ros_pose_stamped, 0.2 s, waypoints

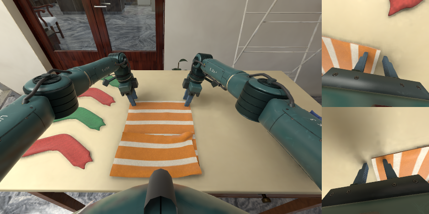R 636 -127 167, -4 21 -98, -100 0 4, 43. L 636 132 171, -3 -19 -98, 100 0 -3, 43. Base. Head 0 45. Camera 111 0 642, 71 0 -70, 0 -100 0
right_pose: {position: {x: 0.6360, y: -0.1268, z: 0.1671}, orientation: {x: -0.702, y: 0.705, z: 0.087, w: 0.059}}
right_gripper: {position: 0.0427}
left_pose: {position: {x: 0.6359, y: 0.1315, z: 0.1711}, orientation: {x: 0.702, y: 0.706, z: -0.080, w: 0.057}}
left_gripper: {position: 0.0430}
base: {forward: 0.0000, left: 0.0000, turn_left: 0.000}
head: {pan: -0.001, tilt: 0.780}

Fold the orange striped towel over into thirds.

right_pose: {position: {x: 0.6360, y: -0.1258, z: 0.1641}, orientation: {x: -0.702, y: 0.705, z: 0.087, w: 0.059}}
left_pose: {position: {x: 0.6359, y: 0.1305, z: 0.1680}, orientation: {x: 0.702, y: 0.705, z: -0.080, w: 0.057}}
base: {forward: -0.0001, left: -0.0002, turn_left: 0.000}
head: {pan: -0.001, tilt: 0.779}
